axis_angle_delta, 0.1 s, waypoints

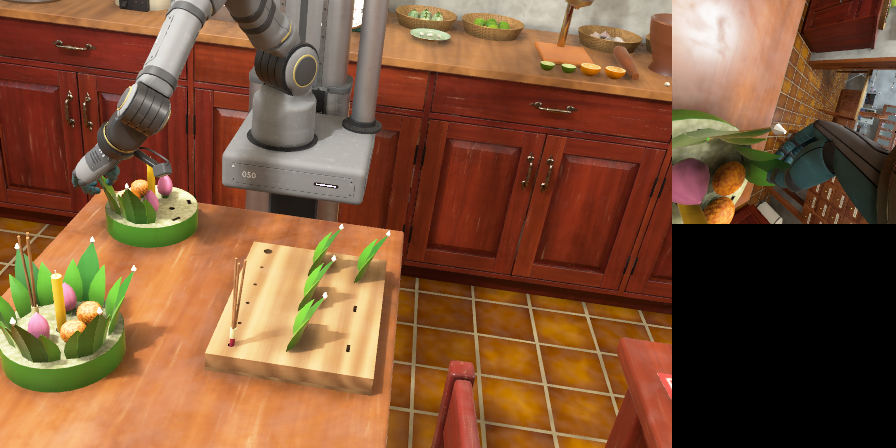R 400 -249 93, -69 -15 -71, 50 -81 -32, 14, tips 12 26 104, 18 53 105, 3 53 106. Camera 1451 230 678, -87 -6 -49, -12 99 9

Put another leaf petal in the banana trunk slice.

position: 0.5 0.1 1.0; rotation: 0.78 -0.32 -0.54 0.4; gripper: 1.5; thumb: 0.0 0.0 0.0; index: 0.0 -0.1 0.0; middle: 0.0 0.0 0.0
